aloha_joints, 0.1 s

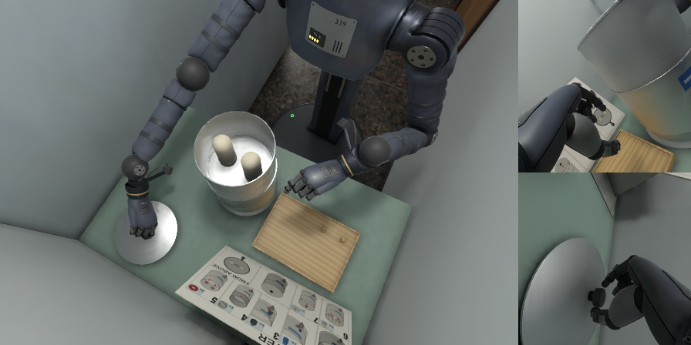R joints 60 13 -39 27 73 -37 -96, 801 -222 51, 57 -23 -79, 37 93 0, 23, tips 15 20 125, 15 73 125, 6 44 74, -10 40 66, -21 40 59. L joints -2 21 -4 137 39 -63 -9, 459 131 188, 42 -28 -86, -71 49 -50, 36, tips 15 -12 125, 15 -81 126, 7 -44 74, -10 -41 66, -21 -39 60. Torso joints 687. Base. Camera 695 224 995, -25 -24 -94, -56 82 -6
[-0.031, 0.369, -0.076, 2.392, 0.674, -1.108, -0.160, 0.37, 0.015, -0.012, 0.125, 0.015, -0.081, 0.126, 0.007, -0.044, 0.074, -0.010, -0.041, 0.066, -0.021, -0.039, 0.060, 1.047, 0.235, -0.685, 0.475, 1.275, -0.648, -1.672, 0.24, 0.015, 0.020, 0.125, 0.015, 0.073, 0.125, 0.006, 0.044, 0.074, -0.010, 0.040, 0.066, -0.021, 0.040, 0.059, 0.687, 0.000, 0.000, 0.000]

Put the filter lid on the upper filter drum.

[-0.031, 0.369, -0.076, 2.392, 0.674, -1.108, -0.160, 0.37, 0.015, -0.012, 0.125, 0.015, -0.082, 0.126, 0.007, -0.044, 0.074, -0.010, -0.041, 0.066, -0.021, -0.039, 0.060, 1.051, 0.225, -0.677, 0.449, 1.285, -0.642, -1.699, 0.19, 0.015, 0.024, 0.125, 0.015, 0.069, 0.125, 0.006, 0.044, 0.074, -0.010, 0.040, 0.065, -0.021, 0.040, 0.059, 0.687, 0.000, 0.000, 0.000]
